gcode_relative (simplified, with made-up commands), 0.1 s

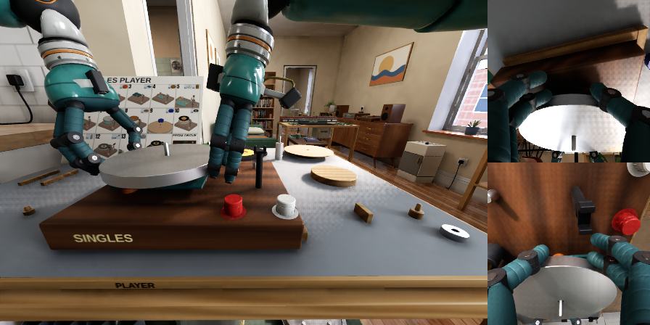R 437 30 94, -4 23 -97, -100 -3 3, 45, tips 0 -32 145, 12 33 147, -12 29 146. L 467 224 92, -10 -28 -96, 96 -29 -1, 46, tips 0 34 145, 12 -33 147, -12 -27 146. Base. Head 0 19. Camera 192 0 178, 95 0 -32, 0 -100 0

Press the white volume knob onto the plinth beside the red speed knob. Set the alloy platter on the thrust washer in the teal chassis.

T1 G91 G1 X-0.4 Y-2.4 Z1.4 A0.0 B0.0 C0.0 S45.2
T1 M100 (thumb) 0.0 -1.3 0.8
T1 M100 (middle) 0.0 3.1 0.7
T2 G91 G1 X0.6 Y2.7 Z1.3 A0.0 B0.0 C0.0 S44.8
T2 M100 (middle) 0.0 -2.6 -0.1
